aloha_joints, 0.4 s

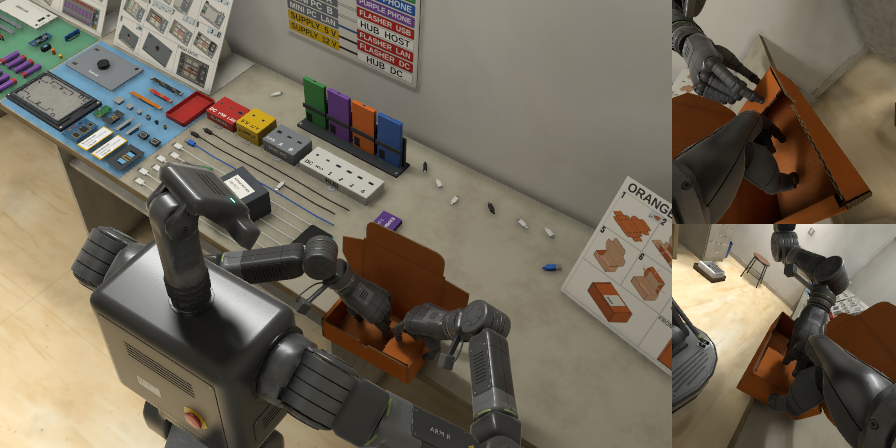R joints 29 51 -42 100 98 -66 -66, 375 -174 847, 0 20 -98, 0 98 20, 33, tips 15 14 124, 15 80 125, 6 44 74, -10 40 66, -21 39 60. L joints 33 15 -55 95 47 -63 -40, 402 -58 797, 24 -1 -97, 0 100 -1, 34, tips 12 -11 124, 15 -76 125, 6 -43 73, -10 -41 65, -21 -40 58. Torso joints 331. Base. Camera -507 -666 2299, 54 41 -73, 58 -81 -3
[0.576, 0.263, -0.967, 1.659, 0.814, -1.098, -0.702, 0.35, 0.012, -0.011, 0.124, 0.015, -0.076, 0.125, 0.006, -0.043, 0.073, -0.010, -0.041, 0.065, -0.021, -0.040, 0.058, 0.512, 0.882, -0.726, 1.751, 1.718, -1.155, -1.150, 0.34, 0.015, 0.014, 0.124, 0.015, 0.080, 0.125, 0.006, 0.044, 0.074, -0.010, 0.040, 0.066, -0.021, 0.039, 0.060, 0.331, 0.000, 0.000, 0.000]

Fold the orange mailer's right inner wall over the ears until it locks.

[0.561, 0.267, -0.970, 1.624, 0.838, -1.068, -0.739, 0.31, 0.015, -0.016, 0.124, 0.015, -0.078, 0.125, 0.006, -0.043, 0.073, -0.010, -0.041, 0.065, -0.021, -0.040, 0.058, 0.570, 0.864, -0.796, 1.778, 1.564, -1.183, -1.030, 0.26, 0.015, 0.020, 0.124, 0.015, 0.074, 0.125, 0.006, 0.044, 0.075, -0.010, 0.040, 0.067, -0.021, 0.040, 0.060, 0.331, 0.000, 0.000, 0.000]
